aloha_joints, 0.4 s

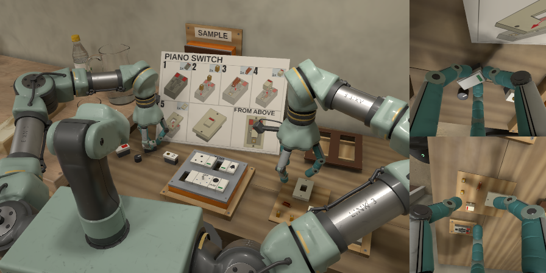R joints 136 57 -112 119 -100 115 -130, 378 -292 139, 0 0 -100, 86 -51 0, 56, tips 0 -36 146, 31 18 147, -31 18 146. L joints 110 27 -109 85 -102 99 -36, 551 152 31, 0 0 -100, 51 -86 0, 21, tips 0 17 145, 17 -9 146, -16 -9 146. Torso joints 188. Base. Camera -273 -247 707, 78 21 -59, 23 -97 -4
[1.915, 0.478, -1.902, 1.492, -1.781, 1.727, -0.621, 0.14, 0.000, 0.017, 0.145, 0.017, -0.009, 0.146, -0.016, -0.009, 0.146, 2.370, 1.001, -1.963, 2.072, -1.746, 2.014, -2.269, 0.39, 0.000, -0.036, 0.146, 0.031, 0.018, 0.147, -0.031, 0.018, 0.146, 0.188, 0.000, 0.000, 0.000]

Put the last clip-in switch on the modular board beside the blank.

[1.936, 0.477, -1.900, 1.488, -1.773, 1.742, -0.640, 0.04, 0.000, 0.006, 0.140, 0.001, 0.000, 0.137, -0.001, 0.000, 0.137, 2.370, 1.001, -1.963, 2.072, -1.746, 2.014, -2.269, 0.39, 0.000, -0.036, 0.146, 0.031, 0.018, 0.146, -0.032, 0.017, 0.146, 0.188, 0.000, 0.000, 0.000]
